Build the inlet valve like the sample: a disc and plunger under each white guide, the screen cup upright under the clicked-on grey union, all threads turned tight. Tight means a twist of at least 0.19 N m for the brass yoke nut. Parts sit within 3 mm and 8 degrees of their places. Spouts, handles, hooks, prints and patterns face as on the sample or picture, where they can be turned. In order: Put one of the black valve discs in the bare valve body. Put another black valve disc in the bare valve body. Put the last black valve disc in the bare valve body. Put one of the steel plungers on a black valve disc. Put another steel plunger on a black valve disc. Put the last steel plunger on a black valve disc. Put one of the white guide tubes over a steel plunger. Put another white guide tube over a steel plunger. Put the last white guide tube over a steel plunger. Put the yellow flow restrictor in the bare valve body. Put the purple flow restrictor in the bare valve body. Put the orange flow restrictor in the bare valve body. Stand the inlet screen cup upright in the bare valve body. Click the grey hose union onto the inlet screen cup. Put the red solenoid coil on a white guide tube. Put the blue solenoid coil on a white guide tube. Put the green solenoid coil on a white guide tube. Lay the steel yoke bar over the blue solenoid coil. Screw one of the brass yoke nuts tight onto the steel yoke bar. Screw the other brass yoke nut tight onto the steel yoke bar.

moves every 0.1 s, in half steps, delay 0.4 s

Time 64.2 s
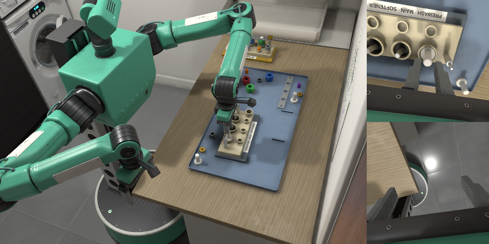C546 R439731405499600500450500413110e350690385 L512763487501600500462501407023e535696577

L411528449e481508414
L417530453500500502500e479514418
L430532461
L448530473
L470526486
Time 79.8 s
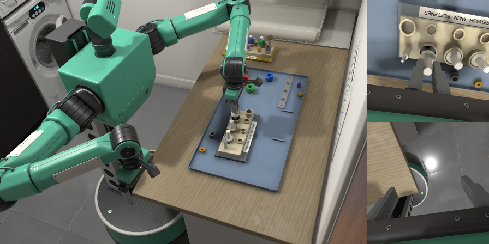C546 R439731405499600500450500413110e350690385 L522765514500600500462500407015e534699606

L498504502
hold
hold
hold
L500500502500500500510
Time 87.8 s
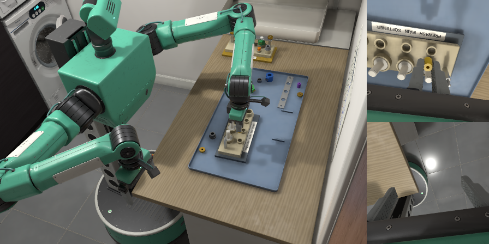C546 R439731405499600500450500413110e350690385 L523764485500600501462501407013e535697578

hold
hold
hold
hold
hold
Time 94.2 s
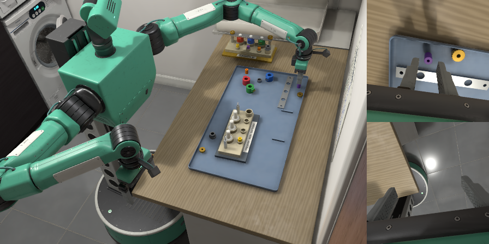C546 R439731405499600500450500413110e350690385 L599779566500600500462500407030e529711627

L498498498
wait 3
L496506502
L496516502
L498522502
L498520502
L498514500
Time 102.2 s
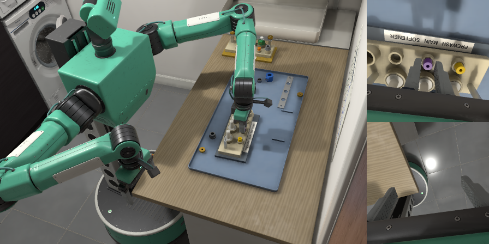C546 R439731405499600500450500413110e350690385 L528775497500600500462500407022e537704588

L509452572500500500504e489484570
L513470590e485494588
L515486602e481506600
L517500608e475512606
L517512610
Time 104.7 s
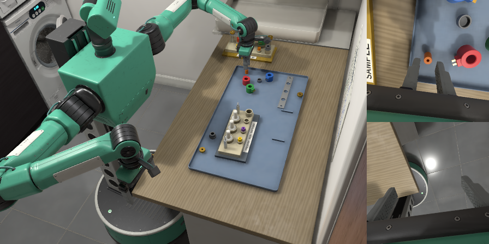C546 R439731405499600500450500414110e350690385 L544779600500600500462500407026e486718674

hold
hold
L498498498
L496498498
L496498498
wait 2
L498506500
L500516500
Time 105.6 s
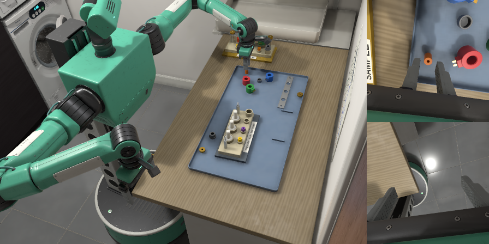C546 R439731405499600500450500413110e350690385 L544779600500600500462500407026e486718674

L500520500
L498518500
L498512500
L498508500
hold
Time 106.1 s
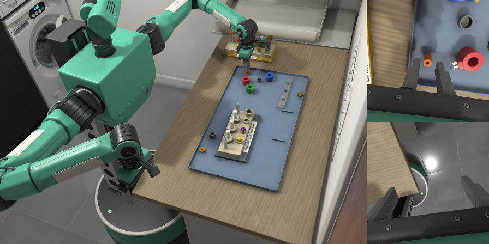C546 R439731405499600500450500413110e350690385 L544781600500600500462500407026e487718673

hold
L498498502500500500474
hold
hold
hold
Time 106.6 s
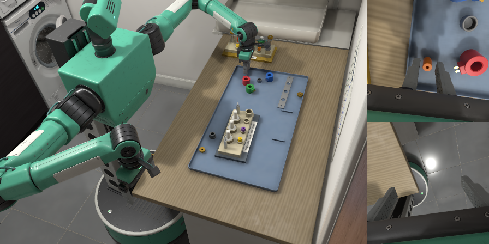C546 R439731405499600500450500413110e350690385 L544784600500600500462500407026e487718673

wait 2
L498486498
L498470494
L496452480
L492442462
L489444436
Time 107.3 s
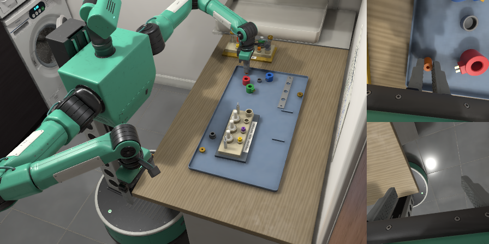C546 R439731405499600500450500413110e350690385 L544784600500600500462500407014e487718673

L487454416
L485468404e571472445
L485478398e573466439
L483484396
L483488396500500500500
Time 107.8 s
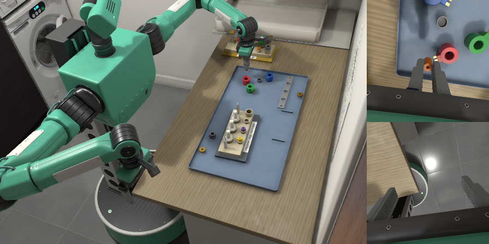C546 R439731405499600500450499414110e350690385 L543772589500600500462500407014e492716670

L483490396
L485490396e565472413
L485488398e559470409
L485488398e553472407
L485490398
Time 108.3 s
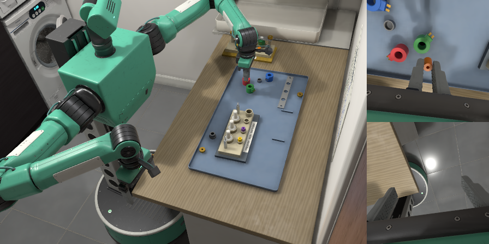C546 R439731405499600500450499413110e350690385 L539767562500600501462501407014e511709653

L485490396
L485492396
L485498400
L487510416
L491522436e517504430
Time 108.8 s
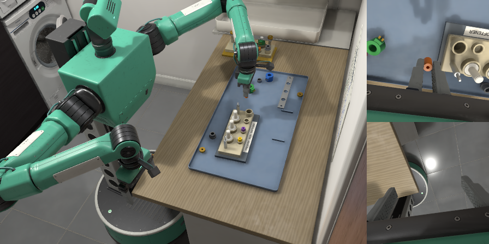C546 R439731405499600500450499413110e350690385 L536765533500600501462501407014e527702629

L494524464e509502456
L496522486
L498514498
L498508500
hold
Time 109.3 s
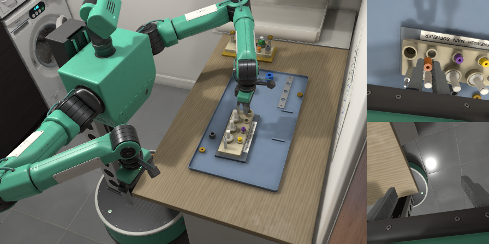C546 R439731405499600500450500413110e350690385 L533767511500600501462501407014e534700605

hold
hold
hold
L500498504
L500498506
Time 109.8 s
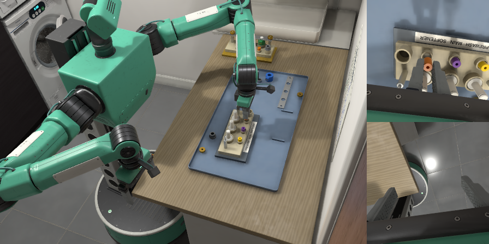C546 R439731405499600500450500413110e350690385 L532770509500600500462500407014e535701602

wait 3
L500506502
L500512500498500502500
L500516502
L500518502
L500520502
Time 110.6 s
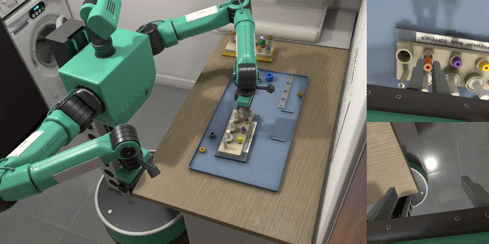C546 R439731405499600500450500413110e350690385 L532770510500600500462500407014e535701603

L498520502
L498522502
L498524502
L498520502
L498522502
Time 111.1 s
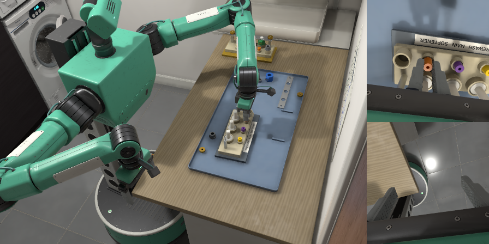C546 R439731405499600500450500413110e350690385 L533774510499600499462499407014e535704603

hold
hold
L498508502
L498496504
L498494502
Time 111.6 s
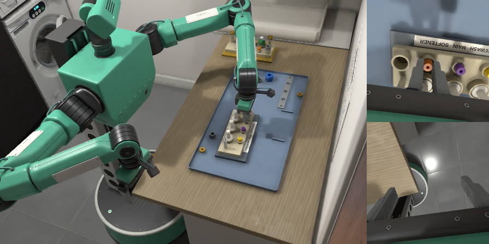C546 R438731405499600500450500413110e350690385 L533776510500600499462499407014e535705602

hold
L498494502
hold
L498494502500500500510
L498494502500500500508
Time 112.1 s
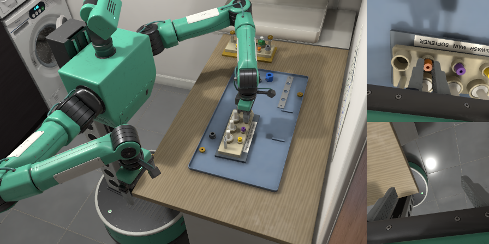C546 R439731405499600500450500414110e350690385 L533776510499600500462499407014e535705602

hold
hold
L500498502
L500486502
L500474508
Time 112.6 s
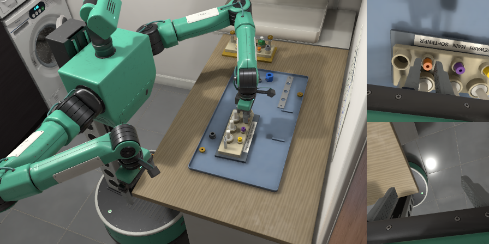C546 R439731405499600500450500413110e350690385 L533775510499600500462499407022e535704602

L506470528
L515474552500500500514
L525486580e481494576
L533498598
L535504608
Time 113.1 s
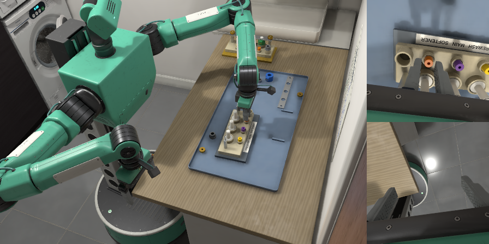C546 R439731405499600500450500413110e350690385 L533772511499600500462499407022e535703603

L535508608
L533506608
L535506606500500498500e455514585
L535506606e451512581
L535506606e451514571
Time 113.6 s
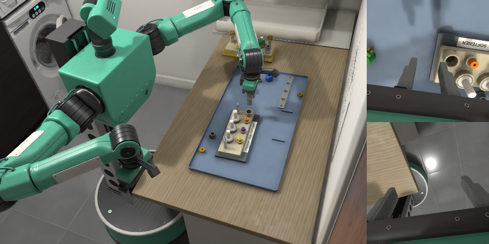C546 R439731405499600500450500413110e350690385 L540770531499600499462499407036e529704624

L535508608502500500500
L533512604
L529522590
L523530572
L513530544
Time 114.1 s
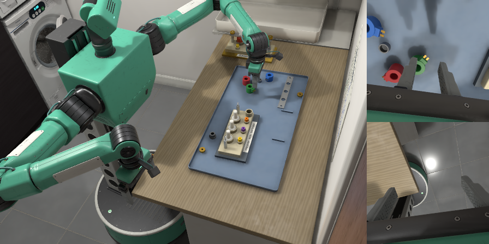C546 R439731405499600500450500414110e350690385 L551772563500600499462499408036e516708647

L506526522
L502516506
L498508500
L498502500
L498500500
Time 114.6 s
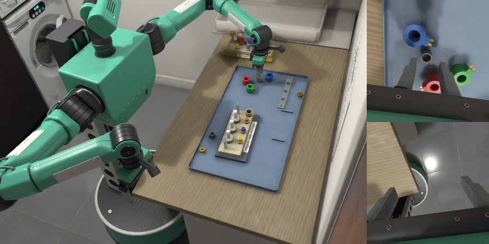C546 R439731405499600500450500413110e350690385 L557779582499600500462500408036e506713659

hold
hold
hold
hold
hold
L496498498
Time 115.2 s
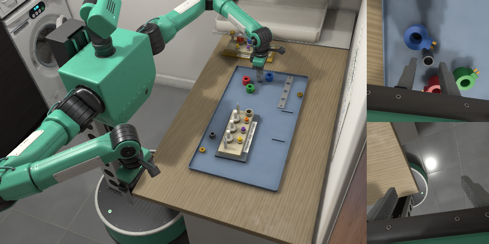C546 R439731405499600500450500413110e350690385 L557781582500600500462500408036e506714659

hold
L498498500
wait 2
L498506502
L498512502
L500516500
L500514500
L498510500
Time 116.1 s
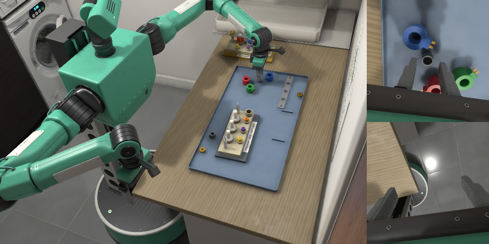C546 R439731405499600500450500413110e350690385 L557781582500600500462500408036e506714659

L498506502
hold
hold
L498498500500500498495
hold
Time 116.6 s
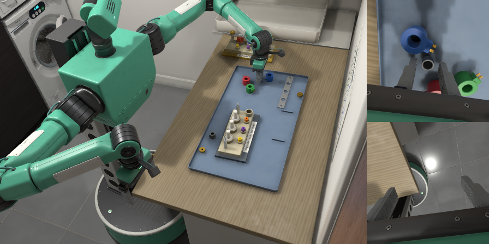C546 R439731405499600500450500413110e350690385 L557785582500600500462500408036e506714659

L498498500500500500495
hold
L498498500500500500495
hold
L498498500500500500495
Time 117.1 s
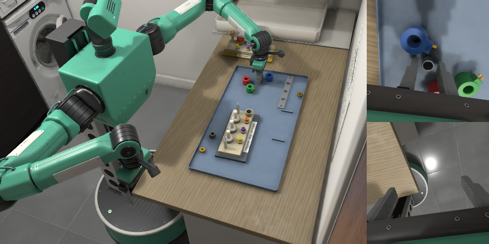C546 R439731405499600500450500413110e350690385 L557786582501600500462500408031e506714659

hold
hold
hold
L498484500
L496468494
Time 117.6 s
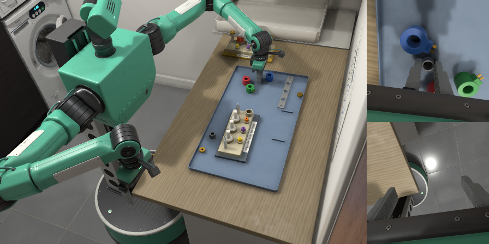C546 R439731405499600500450500413110e350690385 L557786582500600500462500408020e506714659

L488450478
L483438456e520478478
L475442430
L469456410
L465474400
L463484396
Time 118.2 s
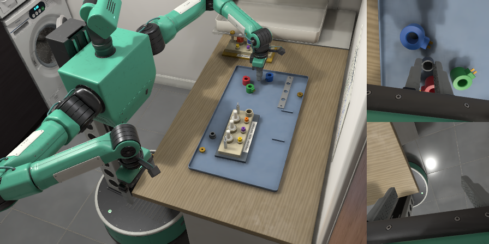C546 R439731405499600500450499413110e350690385 L556780580500600500462500407020e507714658

L463490396e553474419
L463490396
L463490398
L463492400
L467494408
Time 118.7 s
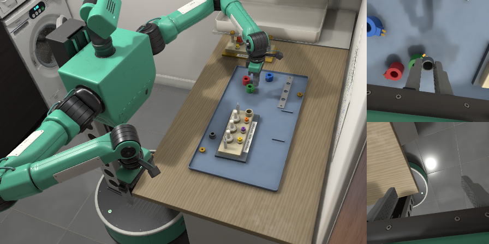C546 R439731405499600500450499413110e350690385 L549770556500600501462501407020e518708644

L473496422e527488422
L481500446
L488502468
L494504486
L496504496
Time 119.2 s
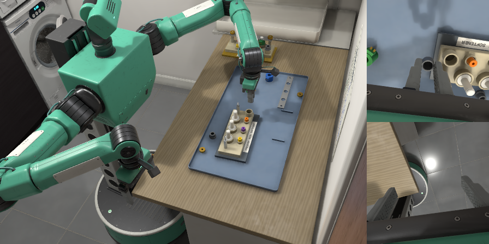C546 R439731405499600500450500413110e350690385 L539768529500600501462501407020e530703621

hold
hold
hold
hold
hold
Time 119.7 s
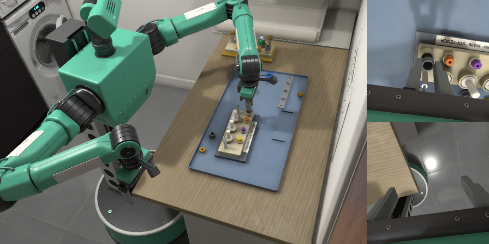C546 R439731405499600500450500413110e350690385 L536769520500600500462500407020e533702613

L500500504
hold
hold
L500498502
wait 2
L498502502
L498508502500500502500
L498512502
L500514502
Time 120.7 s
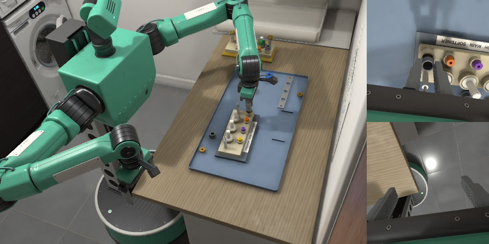C546 R439731405499600500450500413110e350690385 L537769520500600500462500407020e533702613

L500514502
L498512502
L498508502
L498504502
hold
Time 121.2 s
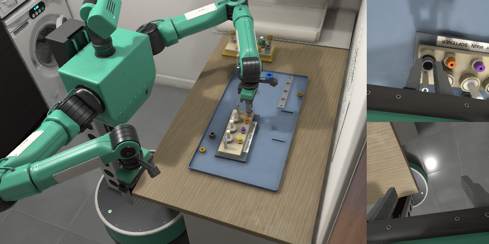C546 R439731405499600500450500413110e350690385 L537772520499600500462500408020e533703613

hold
hold
L500500502500500500510
L500500502500500500508
hold
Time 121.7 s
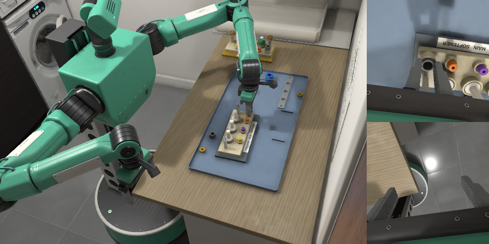C546 R439731405499600500450500413110e350690385 L537774520499600500462500407020e533704613

hold
L498492502
L498480500
L492460498
L480440494
L462436486e498464482
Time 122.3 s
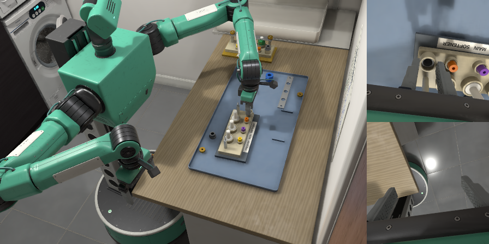C546 R439731405499600500450500413110e350690385 L537774520499600500462500408028e533705613

L442446473
L426466465500500498510
L414486459
L409504457
L409518457
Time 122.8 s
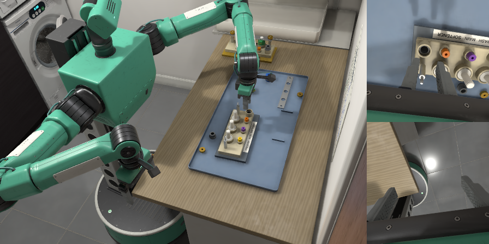C546 R439731405499600500450500413110e350690385 L533763518499600500462500407028e533699612

L414534459e507500424
L422548463500500500500
L440558473
L462562484
L480552492
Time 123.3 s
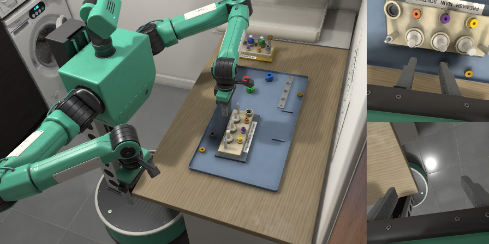C546 R439731405499600500450500413110e350690385 L511761507500600500462500407038e535695597

L490538500
L496522502
L498510502
L500504502
hold
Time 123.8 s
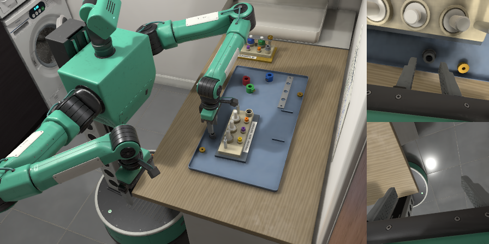C546 R439731405499600500450500413110e350690385 L497775500500600501462501407038e536700582

hold
hold
L498508502
L496520502
L498526502
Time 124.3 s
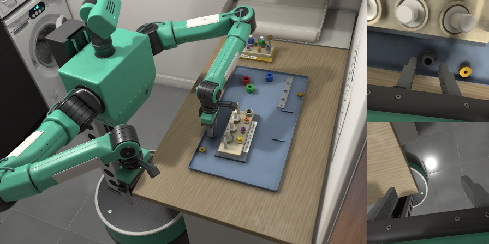C546 R439731405499600500450500413110e350690385 L497779500500600500462500408038e536703582

L500524502
L500516502
L498508502
hold
hold
L500500502500500500462
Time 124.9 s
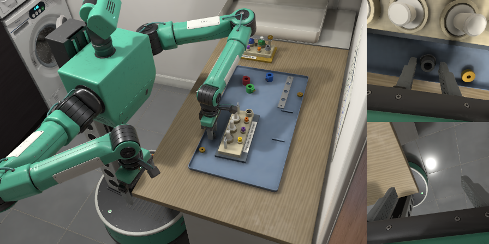C546 R439731405499600500450500413110e350690385 L496784500500600500462500408038e537706581

hold
hold
hold
hold
hold
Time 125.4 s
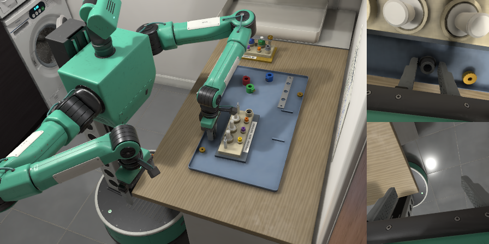C546 R439731405499600500450500413110e350690385 L496785500500600500462500408024e537706580

L500486504e498486500
L502468504
L506442506
L514420512
L532410520
L550414529
L568428537
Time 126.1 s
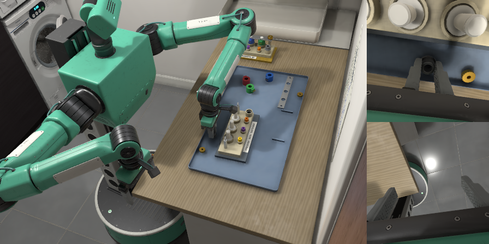C546 R439731405499600500450500413110e350690385 L497782500500600500462500407021e536704581

L581444543e491484572
L591464547e489490568
L593480549
L589500547
L581518543
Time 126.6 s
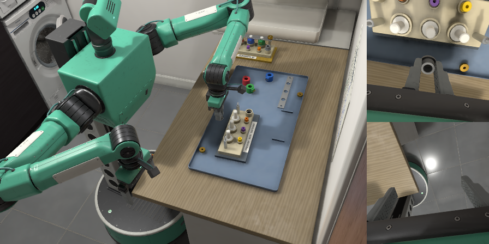C546 R439731405499600500450500413110e350690385 L507761505500600500462500407021e535695594

L562540533
L540552522
L520544512
L506530506
L498518502
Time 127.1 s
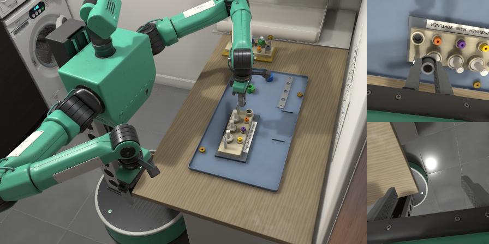C546 R439731405499600500450500413110e350690385 L531758517500600500462500407021e532697610

L498510500
hold
hold
L498498502
hold
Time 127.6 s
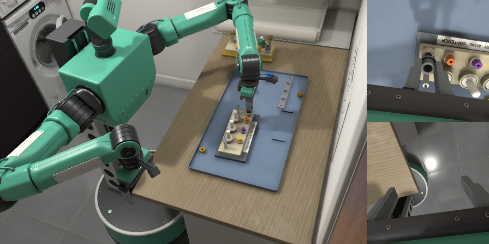C546 R439731405499600500450500413110e350690385 L537768520500600501462501407021e533702613

hold
L498504502
L498512502e502502496
L498516502e502504494
L498516502e502506494
L498518502e502508496
L500518502e502508496
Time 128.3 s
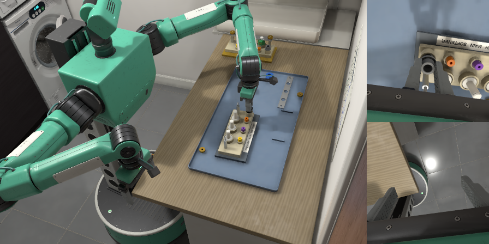C546 R439731405499600500450500413110e350690385 L537770520500600501462501407021e533703613

L500528502e502510498
L500536502
L500538502
L500538502
hold
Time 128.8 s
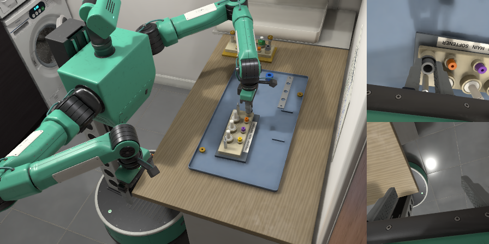C546 R438731405499600500450500413110e350690385 L537773520501600500462501407021e533703612

hold
L500528502
L498516502
L498506502
L498496502
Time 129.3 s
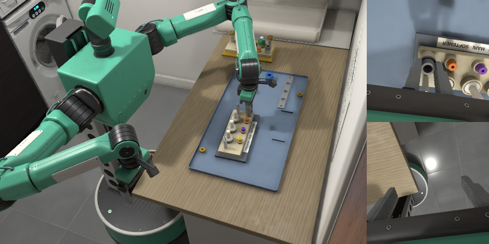C546 R438731405499600500450500413110e350690385 L537773520501600500462501407021e533703612

L498494502
hold
hold
hold
L498494502500500502510
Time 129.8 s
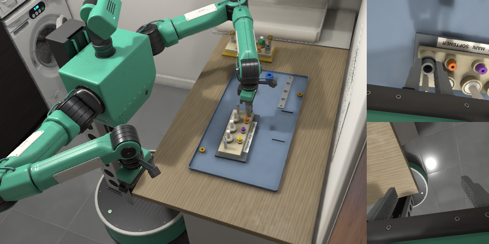C546 R439731405499600500450500414110e350690385 L537773520501600500462501407021e533704612

L498494502500500502509
hold
hold
L500498502
L500488502
L498474502
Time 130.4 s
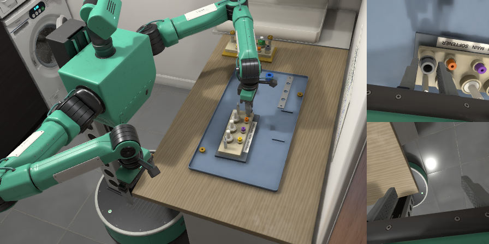C546 R439731405499600500450500413110e350690385 L537772520500600500462500407031e533703613

L498462508
L500460518500498500521
L501474542500484500500
L503494566500468500500
L505508580500450500500e475508568
